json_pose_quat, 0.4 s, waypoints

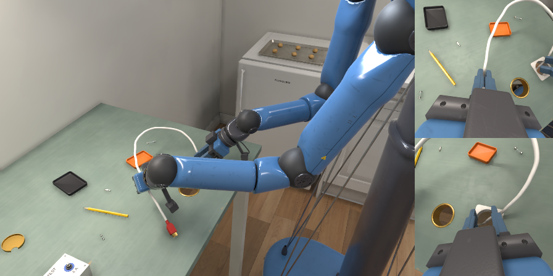R 519 2 27, 70 9 -71, 12 -99 0, 34. L 636 196 76, 42 -54 -73, -79 -61 0, 6. Base. Camera 342 917 772, 13 -81 -57, -99 -16 0
{"right": {"position": [0.519, 0.002, 0.027], "rotation": [0.024, -0.923, -0.057, -0.380], "gripper": 0.034}, "left": {"position": [0.636, 0.196, 0.076], "rotation": [0.161, 0.835, -0.411, 0.328], "gripper": 0.006}, "base": [0.000, 0.000, 0.000]}

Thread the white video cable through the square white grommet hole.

{"right": {"position": [0.515, 0.000, 0.044], "rotation": [0.024, -0.923, -0.057, -0.379]}, "left": {"position": [0.635, 0.195, 0.076], "gripper": 0.000}}
